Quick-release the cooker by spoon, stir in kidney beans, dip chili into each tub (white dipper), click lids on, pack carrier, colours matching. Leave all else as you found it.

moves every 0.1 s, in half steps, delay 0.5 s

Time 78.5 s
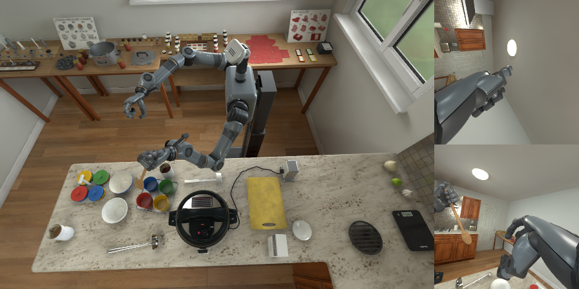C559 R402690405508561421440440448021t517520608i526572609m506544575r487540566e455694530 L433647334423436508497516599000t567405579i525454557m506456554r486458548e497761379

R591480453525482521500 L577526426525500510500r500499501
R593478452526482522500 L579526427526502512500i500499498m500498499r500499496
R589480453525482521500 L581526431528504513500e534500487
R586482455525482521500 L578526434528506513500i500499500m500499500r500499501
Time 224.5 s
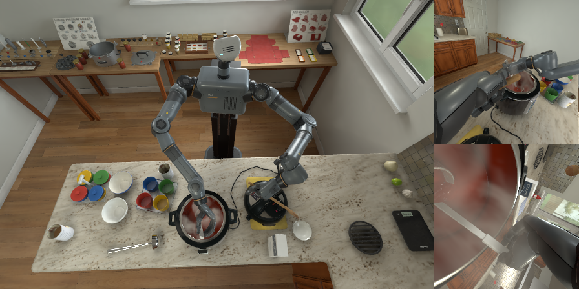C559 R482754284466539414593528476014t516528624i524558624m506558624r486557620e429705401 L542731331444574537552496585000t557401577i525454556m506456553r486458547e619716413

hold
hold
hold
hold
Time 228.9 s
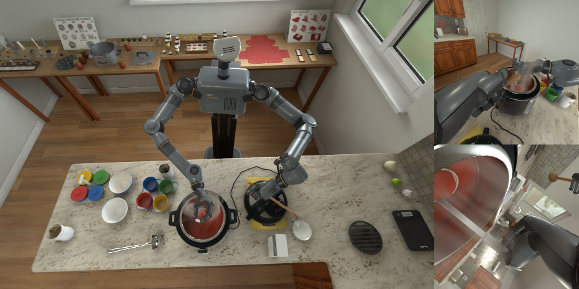C559 R479742297467513407594514469014t517528624i525558624m506558624r487556620e414722413 L542731331444574537552496585000t557401577i525454556m506456553r486458547e619716413

hold
hold
hold
hold
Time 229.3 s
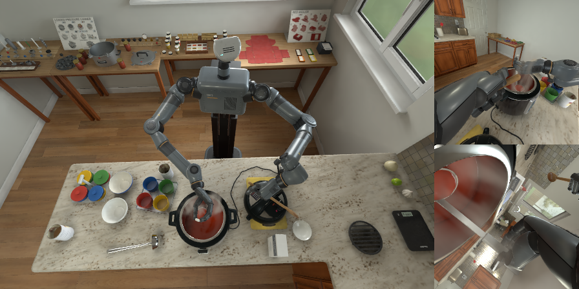C559 R479742298467513406594514469014t517528624i525558624m506558624r487556620e413722414 L542731331444574537552496585000t557401577i525454556m506456553r486458547e619716413

hold
hold
hold
hold
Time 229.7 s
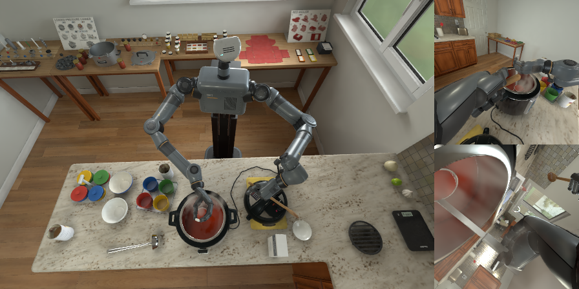C559 R479742298467513406594514469014t517528624i525558624m506558624r487556620e413722414 L542731331444574537552496585000t557401577i525454556m506456553r486458547e619716413

hold
hold
hold
hold
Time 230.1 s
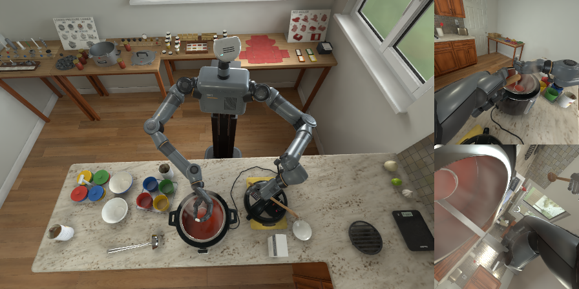C559 R479742298467513406594514469014t517528624i525558624m506558624r487556620e413722414 L542731331444574537552496585000t557401577i525454556m506456553r486458547e619716413

hold
hold
Rt503536485
hold
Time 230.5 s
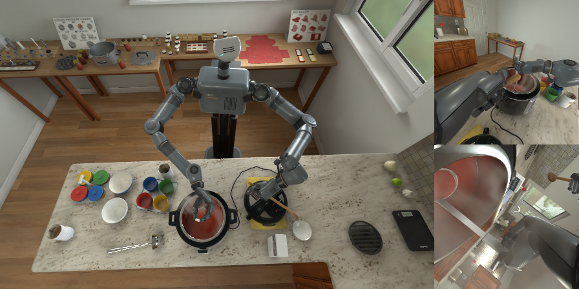C559 R479742298467513406594514469014t517528624i525558624m506558624r487556620e413722414 L542731331444574537552496585000t557401577i525454556m506456553r486458547e619716413

hold
hold
hold
hold
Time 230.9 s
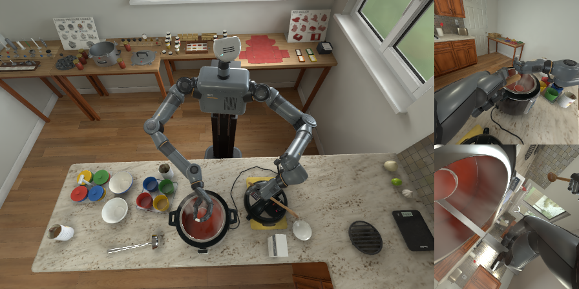C559 R479742298467513406594514469014t517528624i525558624m506558624r487556620e413722414 L542731331444574537552496585000t557401577i525454556m506456553r486458547e619716413

hold
hold
hold
hold
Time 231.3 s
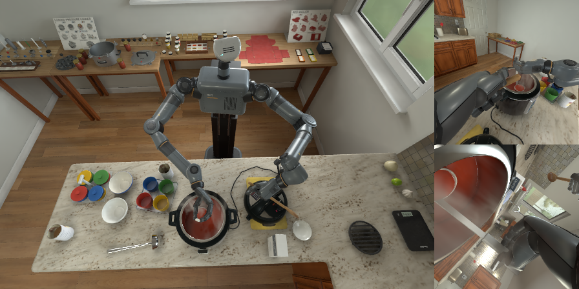C559 R479742298467513406594514469014t516528624i525558624m506558624r487557621e413722414 L542731331444574537552496585000t557401577i525454556m506456553r486458547e619716413

hold
hold
hold
hold
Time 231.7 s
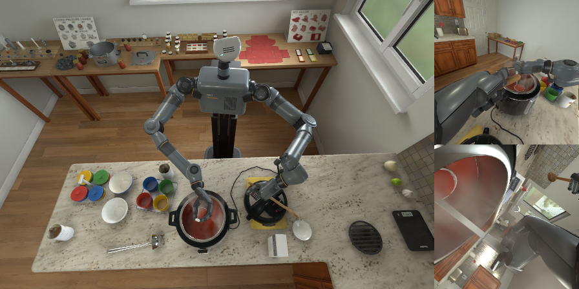C559 R479742298467513406594514469014t516528624i525558624m506558624r487557621e413722414 L542731331444574537552496585000t557401577i525454556m506456553r486458547e619716413

hold
R501492497502500499500
R503484492506500500500
R502480489507500502500
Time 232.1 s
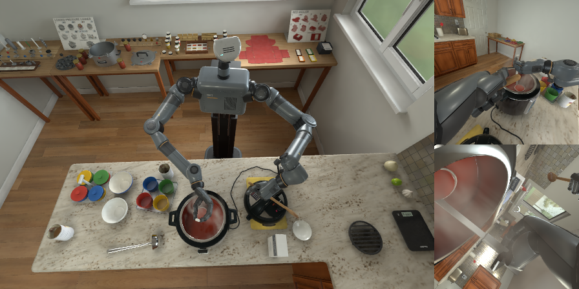C559 R479742298467513406594514469014t516528624i525558624m506558624r487557621e413722414 L542731331444574537552496585000t557401577i525454556m506456553r486458547e619716413

R502480489505500502500
R503482490505500502500
R503480490504500500500
R500476494504500500500
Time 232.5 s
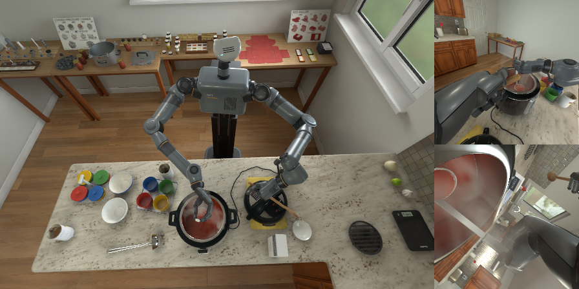C559 R479741297467514407594514469014t517528624i525558624m506558624r487557621e413722414 L542731331444574537552496585000t557401577i525454556m506456553r486458547e619716413

R501470497
R500468500500500500500
R501466502497500499500
R500460504495500498500
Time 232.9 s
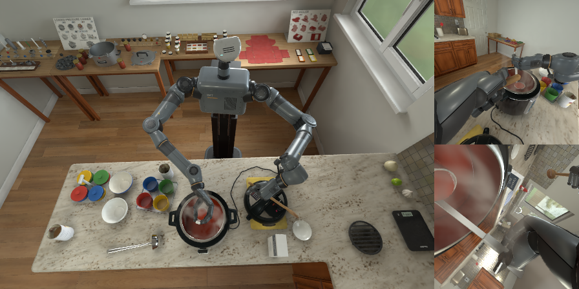C559 R480737295467517407594517470014t516528624i525558624m506558624r487557621e414715411 L542731331444574537552496585000t557401577i525454556m506456553r486458547e619716413

R499456509493500498500
R497452514489500498500
R494448519484500497500
R493446520483500496500
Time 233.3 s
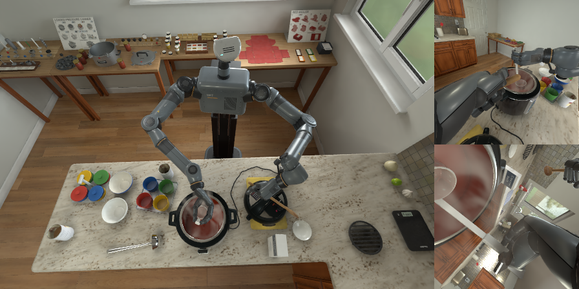C559 R480731294467518407594517470014t516528624i525558624m506558624r487557621e414710410 L542731331444574537552496585000t557401577i525454556m506456553r486458547e619716413

R494444519483500496500
R496454519484500497500
R497462514487500499500
R497470510490500497500e493496505
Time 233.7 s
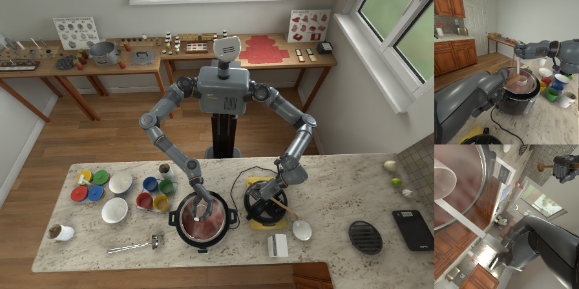C559 R480721296467512406594513469014t516528624i525558624m506558624r487557621e412708411 L542731331444574537552496585000t557401577i525454556m506456553r486458547e619716413

R498478507493502498500t505536484r500497499e495496504
R500490504
hold
hold
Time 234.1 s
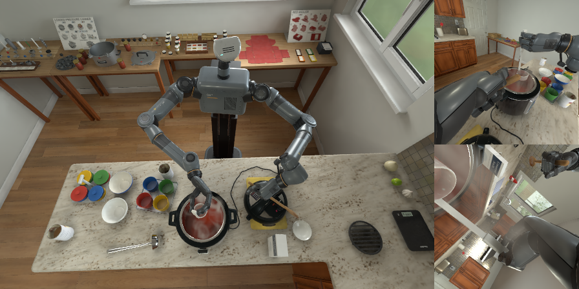C559 R479711300468502405594507468014t516528624i525558624m506558624r487557621e409710414 L542731331444574537552496585000t557401577i525454556m506456553r486458547e619716413

hold
R504536483514498503500
R509572467530498506500
R510586460535500508500
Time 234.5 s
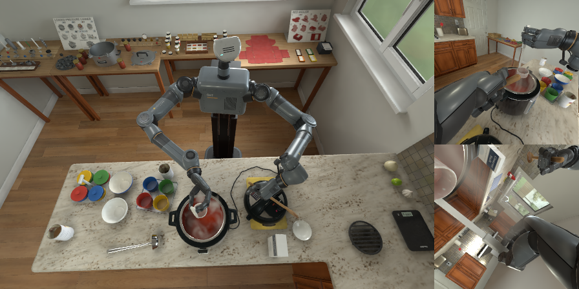C559 R478707301467498406594505467014t516528624i525558624m506558624r487557621e408709414 L542731331444574537552496585000t557401577i525454556m506456553r486458547e619716413

R510586460537500507500
R511586462535500508500
R509582467533500507500
R504576483523500504500
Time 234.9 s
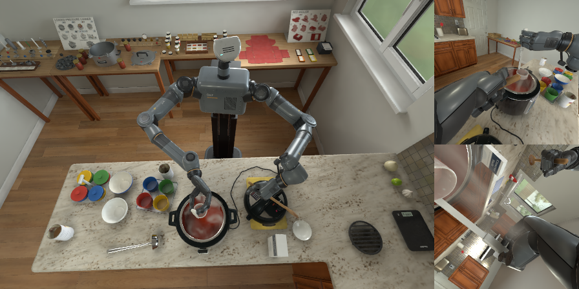C559 R479712299467504406594509468014t516528623i525558624m506558624r487557621e409709414 L542731331445574537552496585000t557401577i525454556m506456553r486458547e619716413

R499568498
R498568507
R497564510502500499500
R498552505499500498500
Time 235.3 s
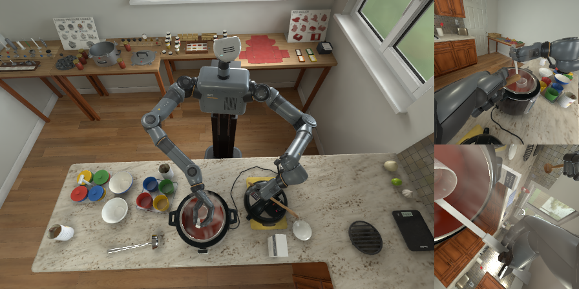C559 R481732290466527410593522472013t516528623i525558624m506558624r487557621e417703407 L542732331444574537552496585000t557401577i525454556m506456553r486458547e619716413

R500534496496500500500
R503518486493500498500t506536485r500497499
R506502481490500497500
R504490481490500497500
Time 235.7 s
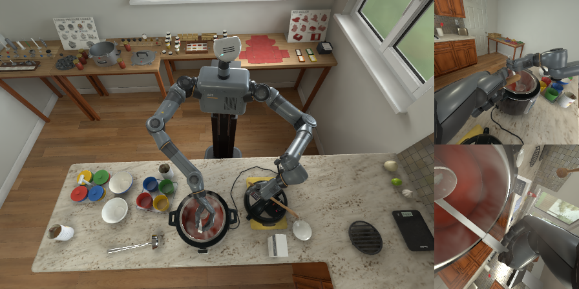C559 R481747289466533412593525473013t516528623i525558624m506558624r487557621e421707405 L542731331444574537552496585000t557401577i525454556m506456553r486458547e619716413

R503478490491500499500
R499456503491500499500i498479490r499499500e488486502
R497438514491500499500e474470505
R496422517493500498500
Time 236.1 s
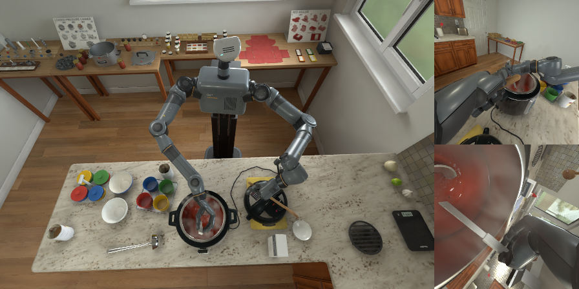C559 R481754287466530411593523472014t517528624i525558624m506558624r487556620e423715406 L542731331444574537552496585000t557401577i525454556m506456553r486458547e619716413

R497416514496500500500
R497404510
R498396507500500500500
R500390506
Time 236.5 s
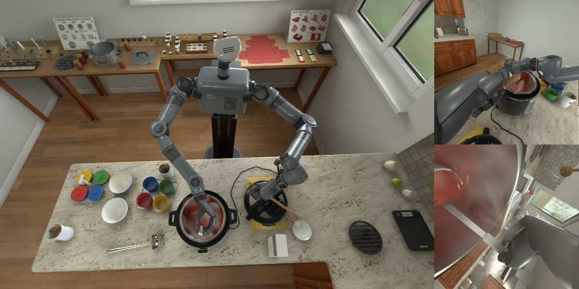C559 R482747286466524409593520471014t517528624i525558624m506558624r487556620e424717406 L542732331444574537552496585000t557401577i525454556m506456553r486458547e619716413

R500396506500500500500
R499416509497500499500
R496444512495500498500
R496468517490500497500
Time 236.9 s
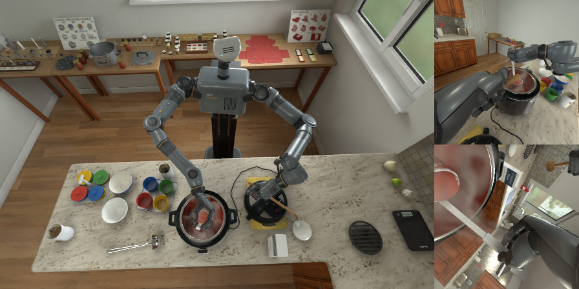C559 R481728288466521408594519470014t518528624i525559624m506558624r487556620e419707406 L542731331444574537552496585000t557401577i525454556m506456553r486458547e619716413

R493482522486500497500
R492494529481500496500
R490496536477500496500t503536485r499499500e471550520 Le500500500
R491498538474500495500e474556521
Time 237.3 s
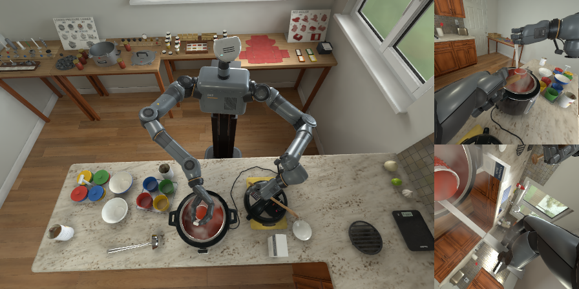C559 R481709290467520408594518470014t518528624i525558624m506558624r487556620e417693407 L542731331444574537552496585000t557401577i525454556m506456553r486458547e619716413

R492498535476500494500e478554521
R493500522484502497500
hold
hold
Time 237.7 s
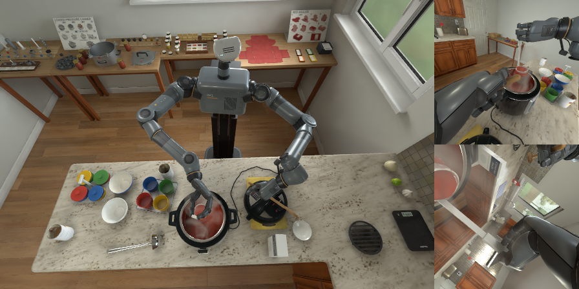C559 R480705295467510406594512468014t518528624i525559624m506558624r487556620e413697410 L542731331444574537552496585000t557401577i525454556m506456553r486458547e619716413

hold
R501500502
hold
hold
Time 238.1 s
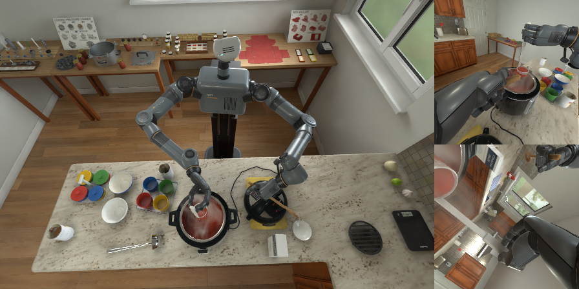C559 R478704301467498406594505467014t517528624i525558624m506558624r487557621e408707414 L542731331444574537552496585000t557401577i525454556m506456553r486458547e619717413

hold
hold
hold
hold
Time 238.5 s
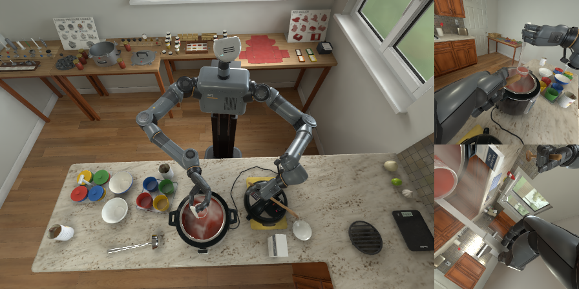C559 R479704301467498406594505467014t517528624i525558624m506558624r487557621e408707414 L542731331444574537552496585000t557401577i525454556m506456553r486458547e619717413

hold
hold
hold
hold
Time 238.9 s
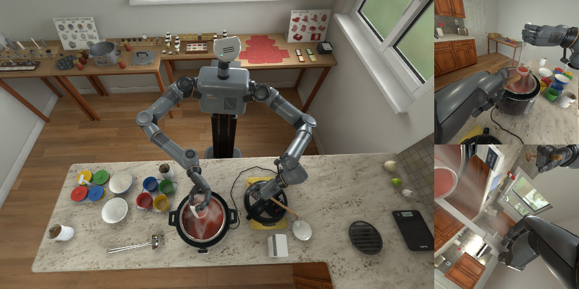C559 R478704301467498406594505467014t517528624i525558624m506558624r487557621e408707414 L542731331444574537552496585000t557401577i525454556m506456553r486458547e619717413

hold
hold
hold
hold
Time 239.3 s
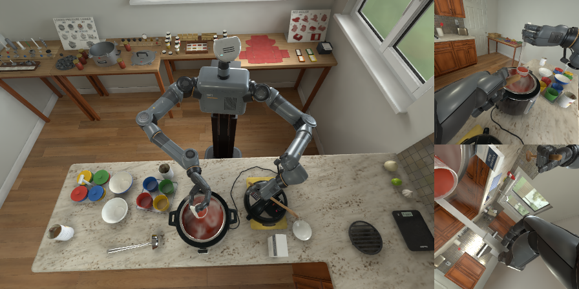C559 R478704301467498406594505467014t517528624i525558624m506558624r487557621e408707414 L542731331444574537552496585000t557401577i525454556m506456553r486458547e619717413

hold
hold
hold
hold
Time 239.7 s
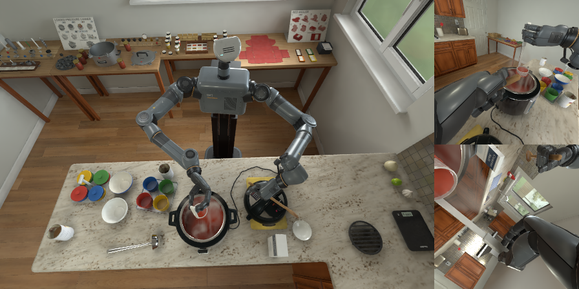C559 R478704301467498406594505467014t517528624i525558624m506558624r487557621e408707414 L542731331444574537552496585000t557401577i525454556m506456553r486458547e619717413

hold
hold
hold
hold
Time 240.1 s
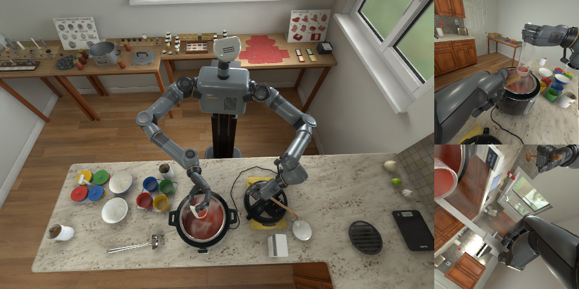C559 R478704301467498406594505467014t517528624i525558624m506558624r487557621e408707414 L542731331444574537552496585000t557401577i525454556m506456553r486458547e619717413

hold
hold
hold
hold
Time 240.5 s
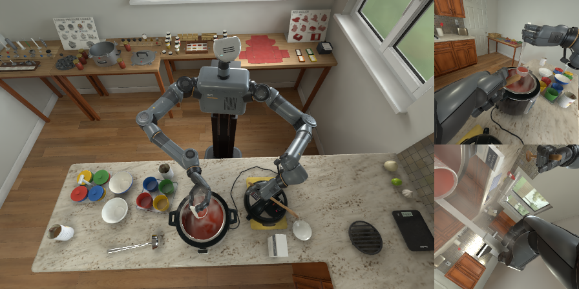C559 R478704301467498406594505467014t517528624i525558624m506558624r487557621e408707414 L542731331444574537552496585000t557401577i525454556m506456553r486458547e619717413

hold
hold
hold
R489498506500498500500
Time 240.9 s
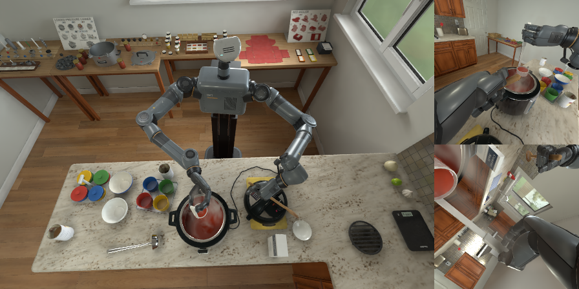C559 R478704301467498406594505467014t517528624i525558624m506558624r487557621e408707414 L542731331444574537552496585000t557401577i525454556m506456553r486458547e619717413

R476498511
R460500517500496500500
R448502522500494500500
R433502526500494500500
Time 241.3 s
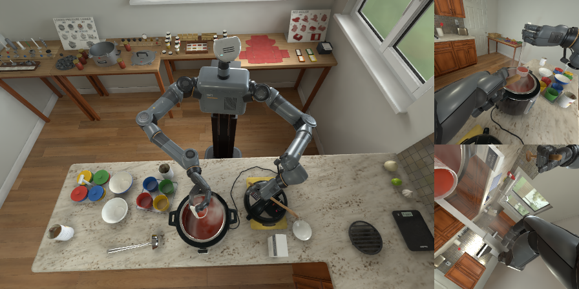C559 R478704301467498406594505467014t517528624i525558624m506558624r487557621e408707414 L542731331444574537552496585000t557401577i525454556m506456553r486458547e619717413

R421502530500494500500
R418502531500494500500
R418504533500492500500
R420508530500490500500
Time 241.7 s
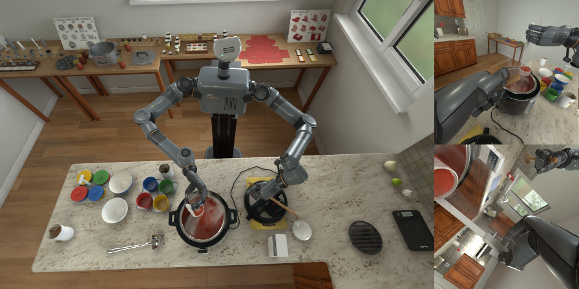C559 R473705303469498405595505469014t517528624i525558624m506558624r487557621e404707418 L542731331444574537552496585000t557401577i525454556m506456553r486458547e619717413

R419512529500490500500
R420518526500488500500
R421524523500486500500
R420532522500484500500
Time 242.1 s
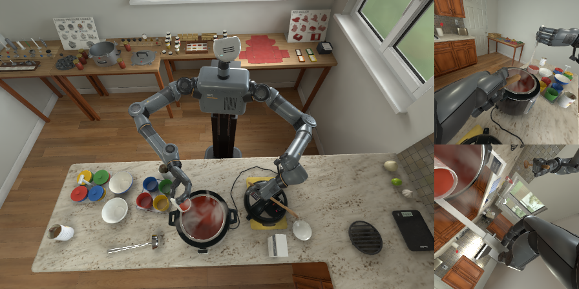C559 R457705310474498403596505474014t517528624i525558624m506558624r487557621e394708430 L542731331444574537552496585000t557401577i525454556m506456553r486458547e619717413

R422536521500482500500
R424542520500480500500
R426546519500478500500
R428550519500478500500
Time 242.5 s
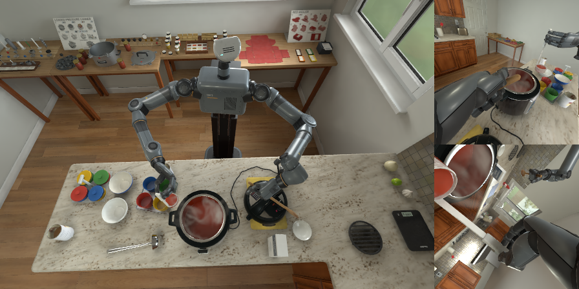C559 R440708316483498401598505483014t517528624i525558624m506558624r487557621e388715444 L542731331444574537552496585000t557401577i525454556m506456553r486458547e619717413

R429550516502478499500
R431550515502482499500
R433550515500484500500
R434552517500486500500
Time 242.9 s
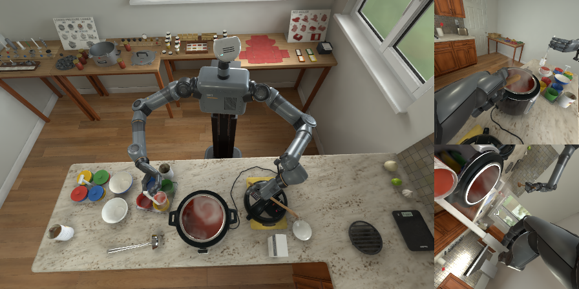C559 R424716321498498400600505498014t517528624i525558624m506558624r487557621e388725453 L542731331444574537552496585000t557401577i525454556m506456553r486458547e619717413

R434550517500488500500
R435552516500488500500
R438552513503490501500
R444544510503492501500
